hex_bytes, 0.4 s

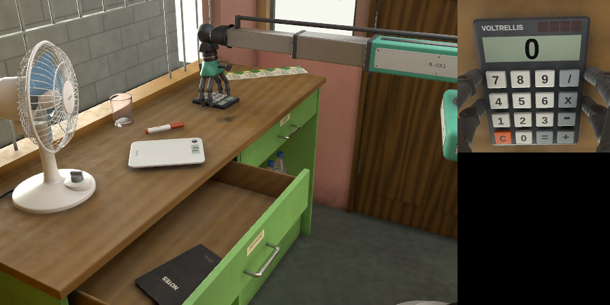R -62 641 1739, 11 99 -6, -52 0 -85, 105, tips 18 -61 148, 18 60 148, -18 60 148, -18 -61 148. Camera 805, -1 45 89, 100 2 0

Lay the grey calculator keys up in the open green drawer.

83D8005F580380880148C800800800800800800800800800800800800
